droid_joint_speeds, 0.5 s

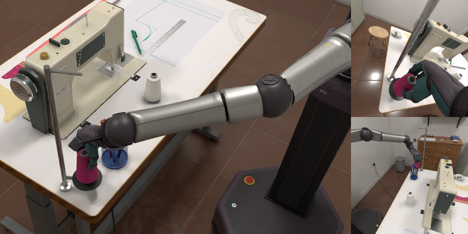R joints 20 95 -74 29 43 59 85, 613 -500 146, 15 -7 -99, -44 -90 0, 41, tips 14 18 124, 21 74 126, 4 73 126, -12 67 122, -28 70 109. Torso joints 797. Camera 1183 33 1129, -62 -31 -72, -52 85 8

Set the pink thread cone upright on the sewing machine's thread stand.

[0.01, 0.00, 0.00, -0.02, -0.01, 0.01, 0.01, 0.53, -0.002, -0.033, 0.004, 0.002, 0.024, 0.004, 0.000, 0.017, 0.002, 0.000, 0.007, 0.000, 0.000, 0.007, 0.000, 0.000]
